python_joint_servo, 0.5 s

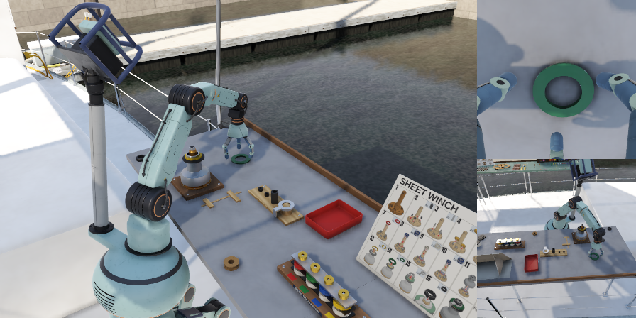R joints -7 25 80 -1 64 30, 538 71 43, -1 1 -100, 93 -37 -1, 104, tips 0 -60 147, 52 30 147, -52 30 147. Torso joints 140. Base. Camera -743 -1010 941, 67 56 -49, 62 -78 -5
arm.servo_j([-0.127, 0.436, 1.396, -0.016, 1.113, 0.515])
arm.gripper.move(0.104)
arm.move_thumb(0.000, -0.060, 0.147)
arm.move_index(0.052, 0.030, 0.147)
arm.move_middle(-0.052, 0.030, 0.147)
torso.move(0.140)
base.move(0.000, 0.000, 0.000)

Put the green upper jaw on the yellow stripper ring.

arm.servo_j([-0.120, 0.460, 1.375, -0.018, 1.100, 0.509])
